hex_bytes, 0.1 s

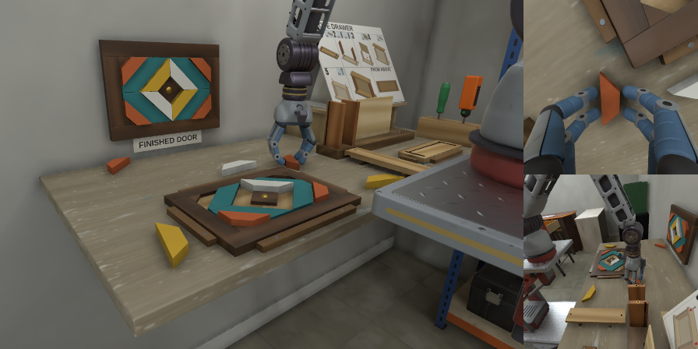R 82 264 860, -1 100 0, -98 -1 -20, 35, tips 18 -26 146, 18 25 147, -18 26 146, -18 -25 146. Camera 287, 1 34 94, 100 -4 0

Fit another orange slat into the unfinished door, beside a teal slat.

800800800800800800C8D80080F8008007EE8008007F4800800813800
